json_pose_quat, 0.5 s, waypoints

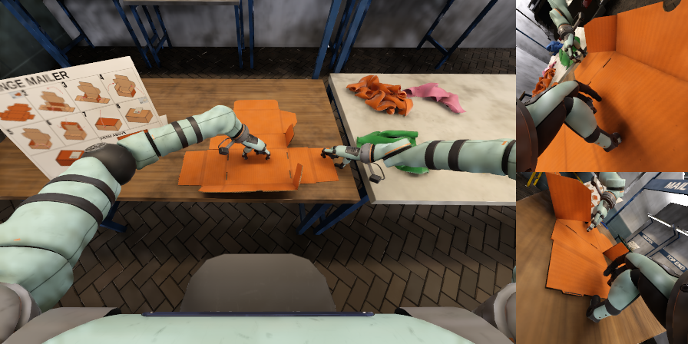R 505 -265 807, 17 29 -94, 47 82 33, 26, tips 12 12 91, 13 65 91, 5 37 62. L 519 3 812, 1 0 -100, 0 100 0, 45, tips 10 0 101, 13 -78 102, 5 -37 62. Base. Head 0 50. Camera 138 -3 1337, 52 0 -85, 0 -100 0
{"right": {"position": [0.505, -0.265, 0.807], "rotation": [0.044, 0.255, 0.952, 0.164], "gripper": 0.026, "thumb": [0.012, 0.012, 0.091], "index": [0.013, 0.065, 0.091], "middle": [0.005, 0.037, 0.062]}, "left": {"position": [0.519, 0.003, 0.812], "rotation": [0.004, 0.000, 1.000, -0.001], "gripper": 0.045, "thumb": [0.010, 0.000, 0.101], "index": [0.013, -0.078, 0.102], "middle": [0.005, -0.037, 0.062]}, "base": [0.000, 0.000, 0.000], "head": [-0.001, 0.881]}

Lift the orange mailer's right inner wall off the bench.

{"right": {"position": [0.507, -0.262, 0.824], "rotation": [0.078, 0.248, 0.919, 0.296], "gripper": 0.024, "thumb": [0.016, 0.015, 0.090], "index": [0.014, 0.066, 0.091], "middle": [0.005, 0.037, 0.063]}, "left": {"position": [0.519, 0.004, 0.803], "rotation": [0.001, 0.001, 1.000, -0.007], "gripper": 0.042, "thumb": [0.010, -0.003, 0.101], "middle": [0.005, -0.037, 0.063]}}
